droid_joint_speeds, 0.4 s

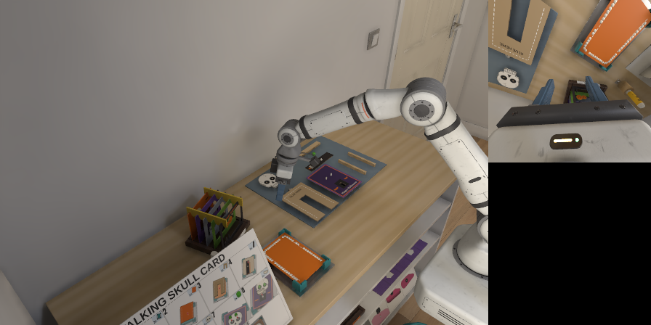R joints -21 34 87 5 51 -17, 634 242 179, 10 12 -99, -58 81 4, 62. Torso joints 543. Base. Camera -34 1005 1049, 59 -54 -59, -70 -71 -5

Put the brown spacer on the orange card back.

[0.34, 0.03, 0.21, -0.09, -0.10, 0.44, 0.44, 0.000, 0.000, 0.000, 0.000]
